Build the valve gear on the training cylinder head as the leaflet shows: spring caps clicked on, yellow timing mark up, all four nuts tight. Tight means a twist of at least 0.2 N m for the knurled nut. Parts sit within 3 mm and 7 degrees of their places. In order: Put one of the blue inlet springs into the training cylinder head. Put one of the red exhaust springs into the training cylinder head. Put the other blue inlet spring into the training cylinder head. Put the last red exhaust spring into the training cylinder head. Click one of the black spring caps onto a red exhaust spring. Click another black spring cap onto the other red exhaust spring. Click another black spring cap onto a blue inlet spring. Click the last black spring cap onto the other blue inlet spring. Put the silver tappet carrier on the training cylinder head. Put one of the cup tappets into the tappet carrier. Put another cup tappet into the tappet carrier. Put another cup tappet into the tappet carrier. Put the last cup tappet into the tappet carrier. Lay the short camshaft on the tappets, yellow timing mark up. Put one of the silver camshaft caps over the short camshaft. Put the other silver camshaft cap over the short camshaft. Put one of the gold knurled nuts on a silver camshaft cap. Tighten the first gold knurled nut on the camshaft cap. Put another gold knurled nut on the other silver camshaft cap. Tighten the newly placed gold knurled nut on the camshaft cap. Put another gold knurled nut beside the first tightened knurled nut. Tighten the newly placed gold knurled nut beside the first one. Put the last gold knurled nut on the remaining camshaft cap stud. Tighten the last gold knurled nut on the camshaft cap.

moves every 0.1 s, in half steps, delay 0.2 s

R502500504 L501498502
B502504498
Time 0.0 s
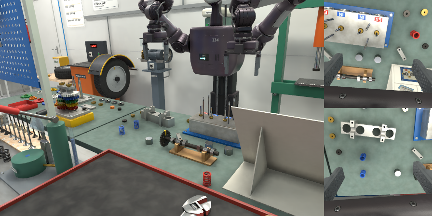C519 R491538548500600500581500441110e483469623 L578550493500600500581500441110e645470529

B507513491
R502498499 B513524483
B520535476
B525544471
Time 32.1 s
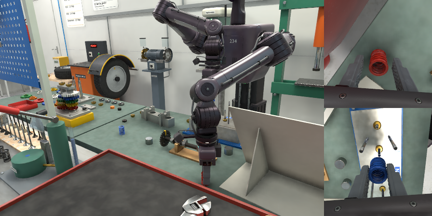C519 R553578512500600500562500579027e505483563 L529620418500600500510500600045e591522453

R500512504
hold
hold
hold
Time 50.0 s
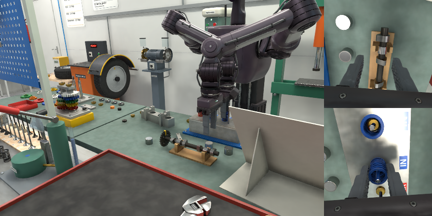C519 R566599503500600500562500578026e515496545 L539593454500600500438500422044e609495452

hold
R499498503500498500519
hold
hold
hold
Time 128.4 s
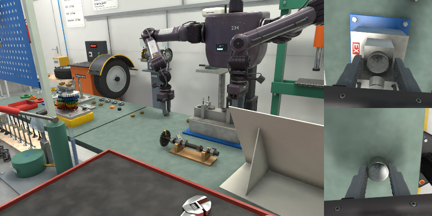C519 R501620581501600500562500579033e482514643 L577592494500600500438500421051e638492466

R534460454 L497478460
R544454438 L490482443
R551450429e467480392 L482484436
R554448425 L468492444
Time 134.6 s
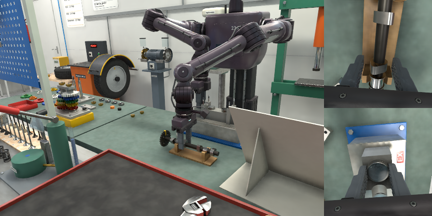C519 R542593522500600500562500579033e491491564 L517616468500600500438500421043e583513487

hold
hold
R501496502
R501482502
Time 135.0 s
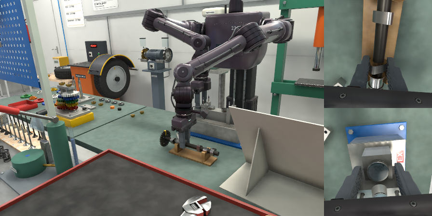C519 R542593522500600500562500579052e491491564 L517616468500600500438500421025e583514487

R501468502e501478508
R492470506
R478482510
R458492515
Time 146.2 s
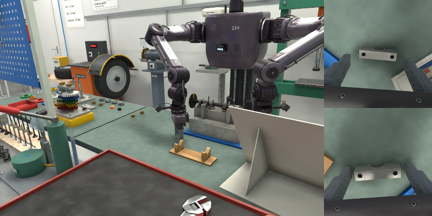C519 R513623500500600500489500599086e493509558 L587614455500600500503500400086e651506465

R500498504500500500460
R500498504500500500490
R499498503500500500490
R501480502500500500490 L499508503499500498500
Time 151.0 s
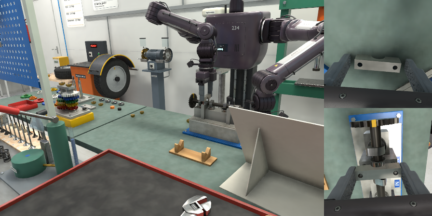C519 R547582518500600500562500579067e495484562 L587623455500600500503500400086e648512465

R499510503
R499508503
hold
hold
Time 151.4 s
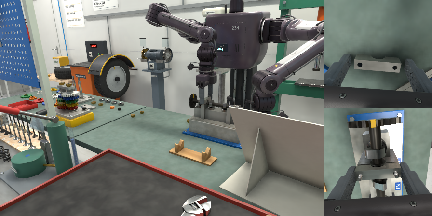C519 R547585517500600500562500579067e495486561 L587623455500600500503500400086e648512465

R500500504500500500519 L499498503500500500460
L499498503500500500460
L499498503500500500460
hold
hold
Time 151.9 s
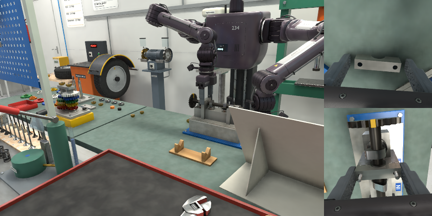C519 R547586517500600500562500579071e495487561 L587623455500600500503500400086e648512465

L501498502500500500460
L501498502500500500490
R499494503 L499494503500500500490
R499476503 L497478508500502500490
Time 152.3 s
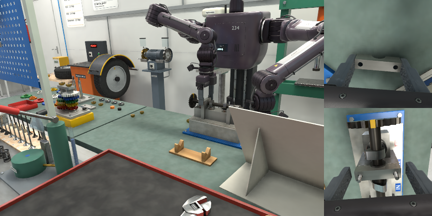C519 R547586517500600500562500579086e495487561 L587623455500600500503500400067e648512465

R496454506 L493458514
R484446514500494500500e492466530 L489438525497510499500
R468450521500486500500 L485422535499520498500
R447462533500474500500 L480414542500524500500
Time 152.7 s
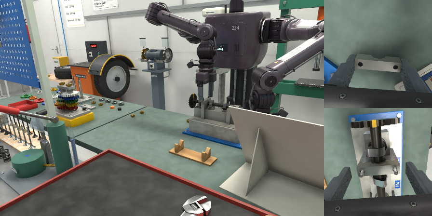C519 R547581518500600500562500579086e495484563 L586619456500600500503500400067e649510465

R429476541500460500500 L478410543500528500500
R416490547500452500500 L478412543502530499500e488456503
R411500551500450500500 L479414540502528499500e483444506
R415508550500452500500 L482420537499526498500e482436508
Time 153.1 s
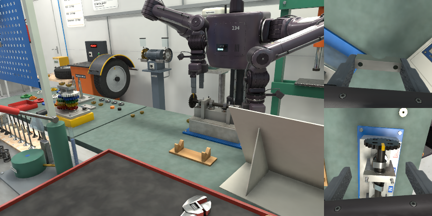C519 R536572524500600500545500589086e489479576 L583601464500600499485499401067e651503466

R420514547498454501500 L485428535499524498500e479438512
R425524547499454503500 L486438533502522499500e481452511
R428534550501452502500 L487448530502518499500e486466508
R426542551501450502500 L486460533500516500500e484470507
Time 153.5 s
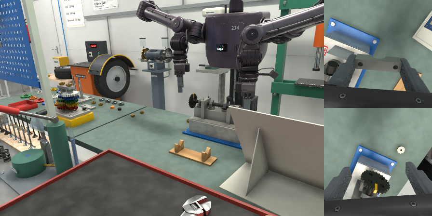C519 R517574535501600499510501600086e481480595 L578583472500600499465499406067e648490468

R425546552501448502500 L490474540500514500500e478468510
R424546554498448501500 L488488551500516500500e475472507
R424544556498448501500e490548570 L487496563500518500500e469484503
R424544556501448502500e493558567 L487498563500518500500e468492501
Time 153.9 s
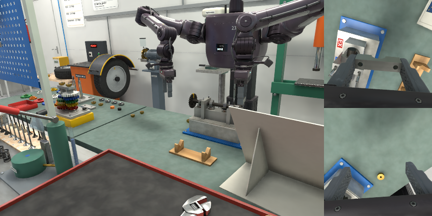C519 R501583546500600500472500596086e477486610 L576574480501600499453500412067e645482470

R424544554501448502500e499558562 L488500556503516501500e468494501
R423544553499448503500e505556559 L490502546503514501500e472494502
R425544552499448503500e509550553 L494504536500508500500e474498501
R425544554501446502500e509538540 L497508523500504500500
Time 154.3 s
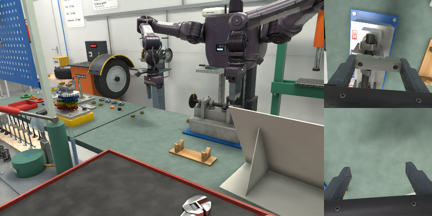C519 R484593558501600500437501578086e477498627 L572574493500600500442500419067e639479471

R425544554501446502500e509530533 L501510513
R428542550499450503500e508526527 L502508505
R432540548499452503500e506518517
R442534542501458502500e501510506
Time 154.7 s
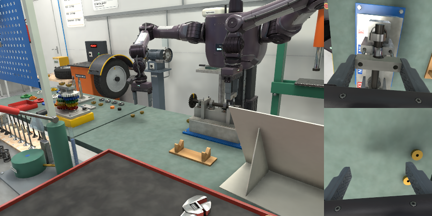C519 R467604570500600500412500547086e479507638 L571576499501600500438500421067e634479471

R453530537500466500500e499508498
R466524526500480500500e498508496
R479518516499492503500e498506495
R493508508e498504495 L504498500
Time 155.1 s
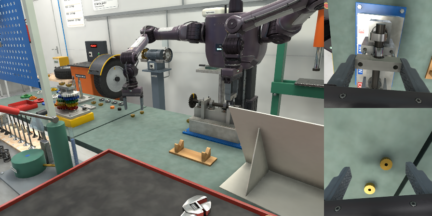C519 R453612580501600500401501517086e481510641 L571576499501600500438500421067e634479471

R499500503500500500500e497500493
hold
hold
hold
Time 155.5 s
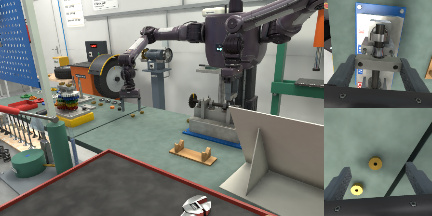C519 R450615582500600500401500513086e481511641 L571576499501600500438500421067e634479471

hold
R504496500 L504500500
R508496499 L506500499
L506500499
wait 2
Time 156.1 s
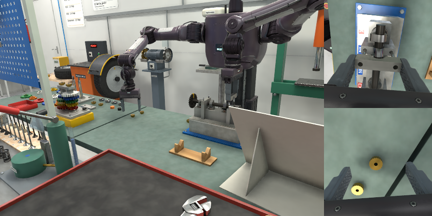C519 R450615582500600500401500513086e481511641 L572576499501600500438500421067e635480471

R502498499500500500460
R503502501500500500460
R503506503501500502460 L502500499
R505508502 L502502499
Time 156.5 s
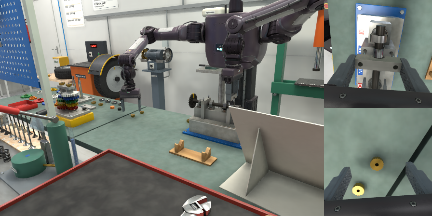C519 R450615582500600500401500513086e481511641 L572576498501600500438500421067e635480471

R505508502
R505510502500500500463 L503502501
R503510503 L503502501
R503508501 L503502501
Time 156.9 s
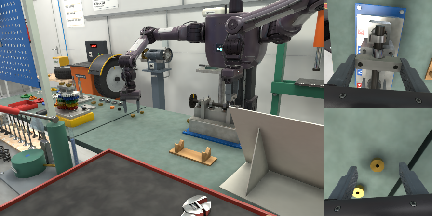C519 R451617582500600500401500513065e480511640 L572577498501600500438500421067e634480471

R504508500 L503502501
R505508502 L504502500
R503508503 L504502500
R503510501 L503502501
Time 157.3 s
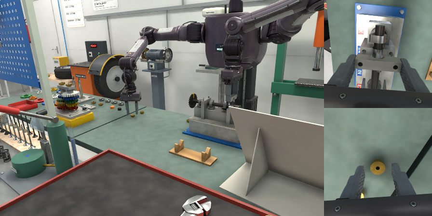C519 R451619582500600500401500513043e480512639 L571577498501600500438500421067e634480470

R502510499 L503502501
R502508499 L503504501
R503508501 L503506501
R503506501
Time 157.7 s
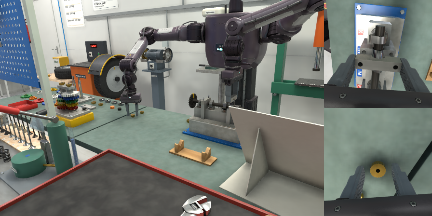C519 R451622582500600500401500513043e480512638 L571578498501600500438500421067e634481470

hold
hold
L504500500
L504506500
L503514501
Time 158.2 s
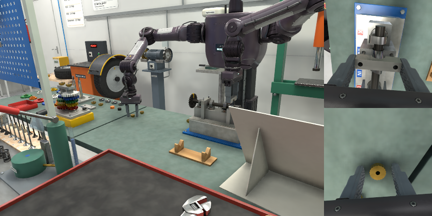C519 R451624582500600500401500513043e479512638 L571579498501600500438500421067e634481470

L503518501
L503518501
L502514499
L504512500
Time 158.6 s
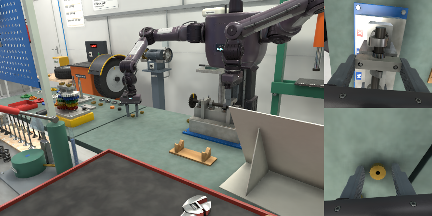C519 R451624582500600500401500513043e479512638 L572582498501600500438500421067e633483470

L504510500
L503508501
hold
hold
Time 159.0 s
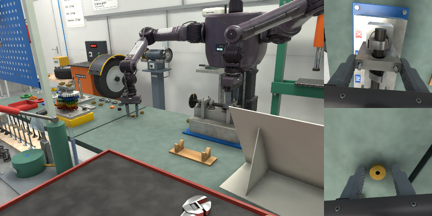C519 R451624583500600500401500513043e479512638 L572585498500600500438500421067e632484469

hold
R504498500500498500460 L503500501501498502519
R504498500500498500460
R503498501500500500460 L504500500500500500500
hold
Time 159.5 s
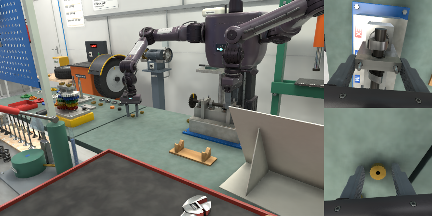C519 R451624582500600500401500513043e479512638 L571586498500600500439500421067e632485469

R503498501498500501472
hold
R503498501500500500500
R504496498 L503496501
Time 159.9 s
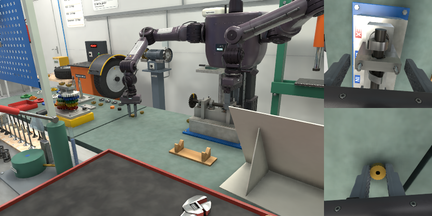C519 R451624583500600499401500513023e479512638 L572586498500600500439500421086e632485469

R509486496 L506480499
R517476490500498500500 L512462497
R532468479500488500500 L525452491
R547462468500478500500 L534452489e546478510
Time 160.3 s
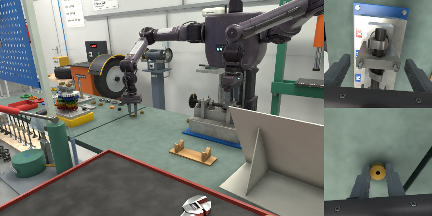C519 R452622582500600500401500513023e480512639 L572583498500600500439500421086e633484469

R562454457501468502500 L536460488
R571450448500460500500 L531472490
R574448445500458500500 L533496491
R574448445500458500500 L538518492
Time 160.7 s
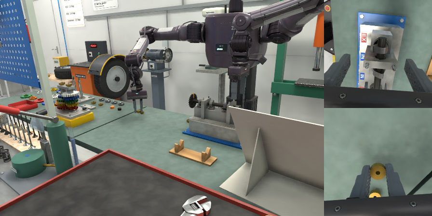C519 R461615575500600500400500497023e480511638 L577574496500600500439500421086e643480471

R575450446500456500500 L552540489
R576450446502456499500e483476448 L567556487
R578448445502458499500e485472437 L577566485
R576446446500458500500e489472432 L582570483e573550511
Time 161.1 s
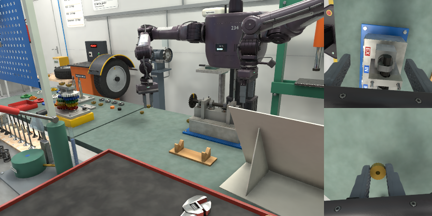C519 R479602561500600499408499461023e477509632 L588579493500600500439500421086e652484470

R576448446500458500500e493464426 L583570484e583562517
R576450446499458498500e500442417 L581570485e586580529
R575450446500456500500e508436415 L581570485e590582543
R573448447500456500500e515444416 L577566485e581568553
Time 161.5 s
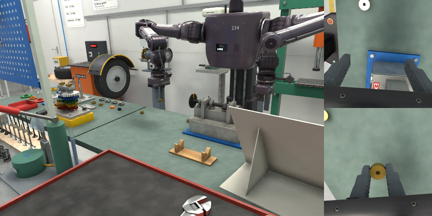C519 R495591548500600500426499433023e474502618 L605595489500600500439500421086e669496473

R573450447500458500500e523440419 L569558487e565546552
R571450448499460498500e531444422 L557550490e548526544
R566454452499462498500 L539540493
R562460457499464498500 L524530496
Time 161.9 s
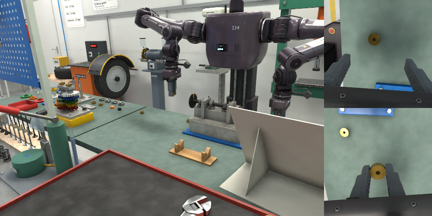C519 R511580536499600500452499413023e477488599 L621609485500600500439500421086e687511483

R556474459500466500500 L510516498
R557486461500468500500
R561496461500470500500
R564502462500470500500
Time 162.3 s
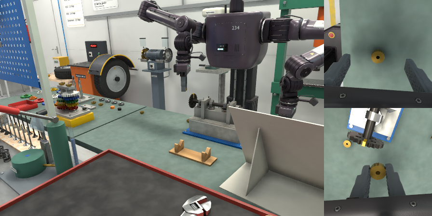C519 R523573526499600500474500403023e484480585 L626615484500600500439500421086e692513488

R559504465499472498500
R550504471499476498500e534494454
R540506477497482499500
R530506484498488501500 L500498504
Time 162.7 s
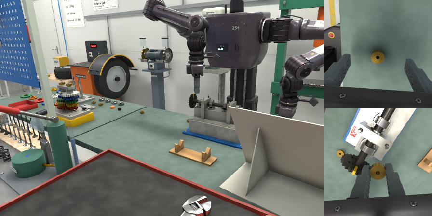C519 R538573516500600500499500400023e491479571 L626615484500600500439500421086e692513488

R518510492500494500500
R509512496
R502508499
R499502503
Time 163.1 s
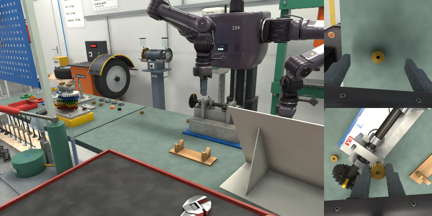C519 R543576512500600500507500400023e496479564 L626615484500600500439500421086e692513488

R500500504
hold
hold
hold
R497498503 L497498503
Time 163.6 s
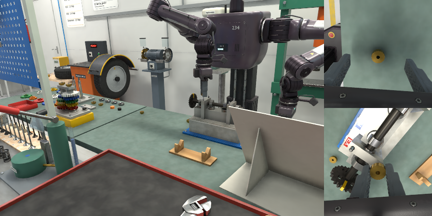C519 R544576512500600500507500400023e497480563 L626615484500600500439500421086e692513488

R496500506 L495498504
R496500506
hold
hold
L501498502500500500460
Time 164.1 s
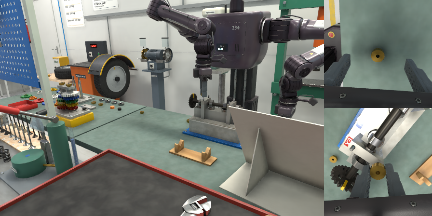C519 R543577512500600500507500400023e496480564 L625615484500600500439500421086e691513487

L501502502498500501460
R498500505 L499506503498500501460
R496502506 L500508504
R497504503 L499510503500502500466
